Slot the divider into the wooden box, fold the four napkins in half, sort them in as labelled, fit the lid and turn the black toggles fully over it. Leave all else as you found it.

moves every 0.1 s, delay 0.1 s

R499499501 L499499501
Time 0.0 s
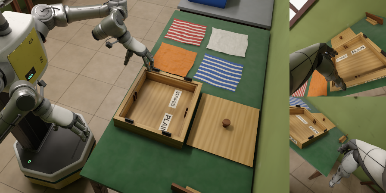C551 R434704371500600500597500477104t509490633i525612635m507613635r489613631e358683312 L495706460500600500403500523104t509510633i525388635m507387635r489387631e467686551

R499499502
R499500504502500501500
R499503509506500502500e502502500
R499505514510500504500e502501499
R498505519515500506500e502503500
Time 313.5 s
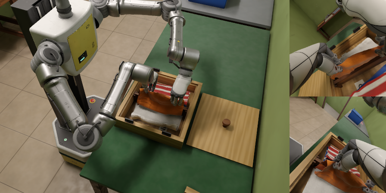C551 R508739453499600497537504593000t516538635i525552635m507554637r489552632e447716368 L541739432499600497537504593000t516461635i526448635m508446637r489449632e538680542

R493501486499500501500t502516495 L496501494t502485495
R493502485t502516495e489501494 L496501493499500501500t502485495
R494502487499500501500t502516495 L496502494t502485496
R494504489t502516495 L496504494498500500500t502485496
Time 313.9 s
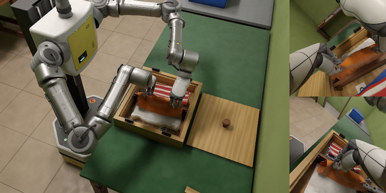C551 R505740447498600495537505593000t516538635i525552635m507554637r489552632e442715365 L539740430498600496537505593000t516461635i526448635m508446637r489449632e538682540

R495505490498499500500t502516495 L496505494498500500500t502485496
R495507490t502516495 L496507494t502485495
R495508490498500501500t502516495 L497508493499500500500t502485495
R495508491t502516495 L497508493498500501500t502485495
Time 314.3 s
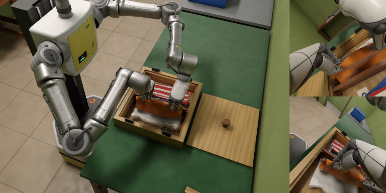C551 R503743442497600494537507593000t516538635i525552635m507554637r489552632e438716363 L538743427498600494537507593000t517461635i526447635m508446637r489449632e538684538

R496508491498500501500t502516495 L496508493498500501500t502485495e498506492
R496508491t502516495e493504498 L496508493498500500500t502485495
R495508492498500500500t502516495e493505497 L496508493498500500500t502485495
R495509492t502516496 L495510493t502485495
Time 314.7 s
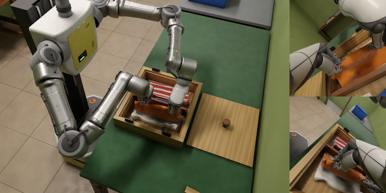C551 R502747437496600491537510593000t516538635i525552635m507554637r489552632e434716362 L537747423497600491537509592000t516461635i526448635m508446637r489449632e537687535

R496508492498500501500t502516496 L496507493498500501500t502485495
R495509492498500501500t502516495 L495509493t502485495
R496508492t502516495m499493496 L496509493498499500500t502485496
R496508492498500500500t502516495 L496508493498500500500t502485496
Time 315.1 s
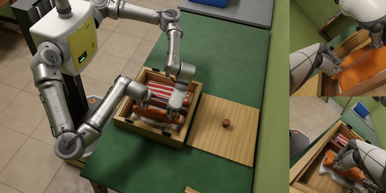C551 R500751433495599489537512592000t516539636i525552635m507555638r489552632e431717360 L535751419495599490537511592000t516461635i526448635m508446637r489449632e536691532

R496509492498500501500t502516495 L496508493498500500500t502485495
R497508493t502515495 L496508494498500500500t502485495
R497506495499500500500t502515495 L497507495t502485495e498504492
R498504497t502515495 L498504497499500500500t502485495
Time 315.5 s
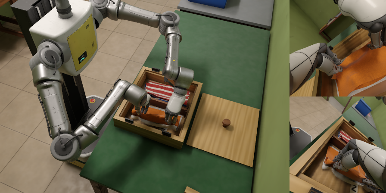C551 R498755429494599487536514592000t516539636i525552635m506554637r489552632e427718359 L534755415495599487537514592000t516461635i526448635m508446637r489449632e535694530

R498503498499500500500t502515496 L498501498t502485495
Rt502516496 L498501500t502485495
Rt502516496 L499500501t502485495
Rt502515495 Lt502485496
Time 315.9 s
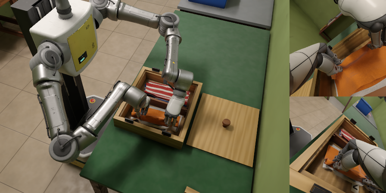C551 R498757428494599486536515592000t517539636i525552635m506554637r489552632e426718359 L533757414495599486537515592000t516461635i526448635m508446637r489449632e535695528

Rt502515495 Lt502485496
Rt502515495i498493497 Lt502485495
Rt502513496i498496498m500496497r500501500 Lt501487496i498505498m499504497r500498500
R499499500t500504498i500505501m500505499r500510500 L499499501t500496498i499495500m499495498r500490501
R499500499501500500500t499493499i501515501m500515500r500515501 L498499500501500500500t499507499i500484501m499483501r500483500
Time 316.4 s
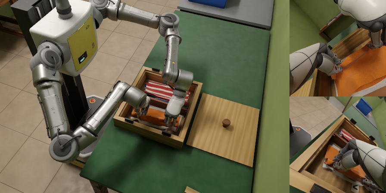C551 R498757428494599486536515592000t517540635i525553635m506554637r489552632e426718359 L533757414495599486537515592000t517461635i526447635m508446637r489448631e535695528

R498500499502500499500t498488499i500518500m500515499r500516500 L498499499502500500500t498511499i500481501m499482500r500480501
R498500498503501498500t498488500m500513499 L498500497503500499500t498511500i500485500m499488499r500488499
R498501497504501498500m500506499r500507499 L497500497503500498500i500494499m500496498
R498501497504500499500 L497499497503500498500
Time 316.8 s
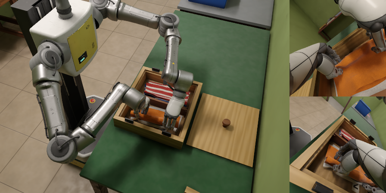C551 R497757427496599489537512592024t515530634i525571636m506570635r489569632e423719358 L533757413495599489537512592025t515470634i525429636m506428636r489428632e535694526

R498500497503500499500 L498499498503500499500
R498500498503500499500 L498500498
R498500500502500499500 L498500499501500500500
R499500501 L499499500501500499500
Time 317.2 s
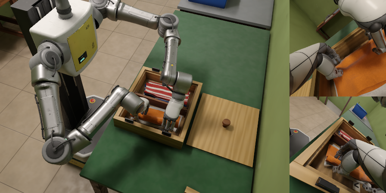C551 R497758426497600494537506593028t515528634i525573636m506573635r489573631e420719357 L532758412497600493537507593028t515471634i525427635m507427635r489427631e534693523

hold
hold
hold
R499497501 L499496501
R499494500 L499494501
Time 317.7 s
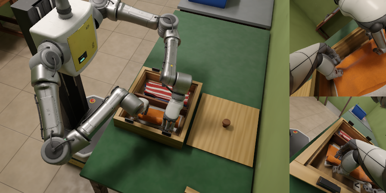C551 R497758426498600495537505593028t515528634i525573636m506573635r489573631e419720357 L532758411498600494537506593028t515471634i525427635m507427635r489427631e533692522

R499489500 L499489501
R499484500 L499485500
R499479500500500499500 L499480500
R499476500 L499477501
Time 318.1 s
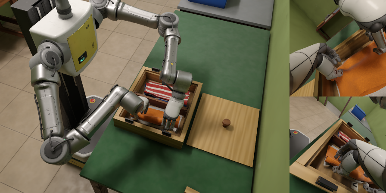C551 R496754425498600495537505593028t515528634i525573636m506573635r489573631e419717356 L532754411498600494537506593028t515471634i525427635m507427635r489427631e534690522

R499475502501500500500 L500475502501500500500
R500475503502500500500e504493499 L500475503503500499500e499482496
R500478503503500499500e502492499 L500478503503500499500e499482495
R499483503503500499500 L500481503503500499500
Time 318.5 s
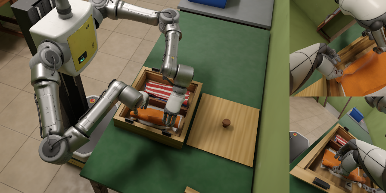C551 R496743425499600497537504593028t515528634i525573636m506573635r489573631e420712355 L532744411498600496537504593028t515471634i525427635m507427635r489427631e534684522

R499488503 L500487503502500499500
R500492503 L500492503501500499500
hold
L499498501
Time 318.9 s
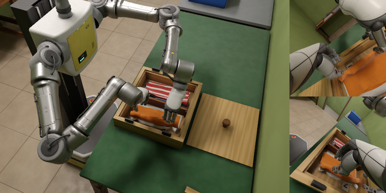C551 R496738426500600499537501593028t515528634i525573636m506573635r489573631e421710354 L532738412500600499537501593028t515471634i525427635m507427635r489427631e534679522

hold
hold
R500499502t500503500i500497500m500499500r500499500 L500499503t500498500i500501500m500501500r500501500
R501500504t501506500i500494500m500495500r500495500 L501500505t501495500i500504500m500505500r500504500
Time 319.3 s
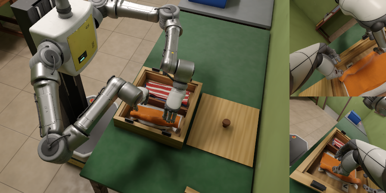C551 R496738426500600499537501593028t515528634i525573636m506573635r489573631e421710354 L532738412500600499537501593028t515471634i525427635m507427635r489427631e534678522

R502500507501500499500i500494500 L502500508
R503501509t501505500i500493500m500495500r500495500 L502501510t501496500i500504500m500505500r500504500
R504502510t501504500i500494500m500495500r500495500 L503503513501500500500t501496500i500504500m500505500r500504500
R506504512t501504500i500495499m500495500r500495500 L504504515i500504500m500505500r500504500
